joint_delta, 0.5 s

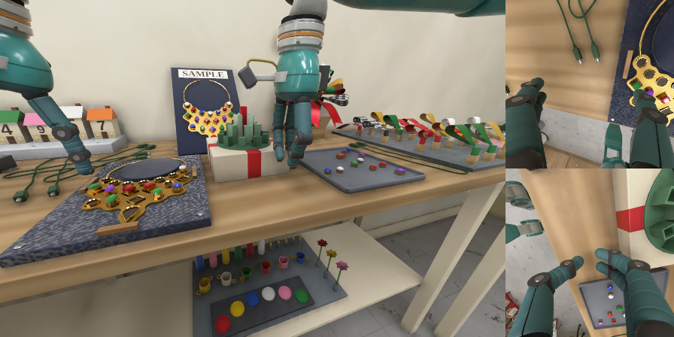R joints 90 63 -62 113 90 -93 78, 452 -165 914, 0 1 -100, 99 -15 0, 17, tips 0 -18 145, 12 16 147, -12 16 147. L joints 115 62 -93 103 -84 89 -25, 492 215 933, 0 26 -97, 2 -97 -26, 126, tips 0 75 146, 12 -74 147, -12 -74 147. Torso joints 436. Base. Head -16 23. Camera 193 -26 1009, 89 -26 -38, -28 -96 0

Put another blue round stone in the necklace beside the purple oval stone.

R434616505455499549374499t500500500i500499500m500499499 L498499499499499498499500t500500500 T501 B500500500
